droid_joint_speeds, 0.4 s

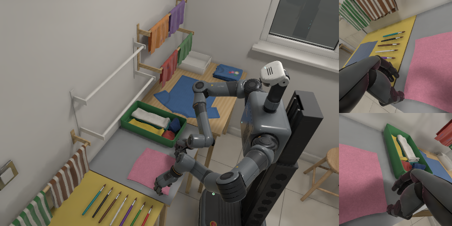R joints 70 28 -88 116 57 -110 162, 434 11 66, -2 9 -100, 51 -85 -8, 36, tips 17 20 124, 26 73 125, 6 73 124, -15 73 121. L joints 88 79 -122 130 36 -59 121, 501 239 69, -7 -7 -99, -88 -47 10, 35, tips 17 -21 124, 26 -73 125, 6 -73 125, -15 -73 121. Torso joints 617. Base. Camera 465 1039 1346, 4 -73 -68, -99 -12 7

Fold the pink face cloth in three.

[0.12, 0.10, -0.19, 0.17, -0.24, 0.23, -0.42, 0.63, 0.000, 0.003, 0.000, 0.000, 0.000, 0.000, 0.000, -0.003, 0.000, 0.000, 0.000, 0.000, -0.03, 0.18, -0.09, 0.03, -0.38, 0.43, -0.45, 0.63, 0.000, 0.000, 0.000, 0.000, 0.000, 0.000, 0.000, 0.000, 0.000, 0.000, 0.000, 0.000, 0.002, 0.000, 0.000, 0.000]
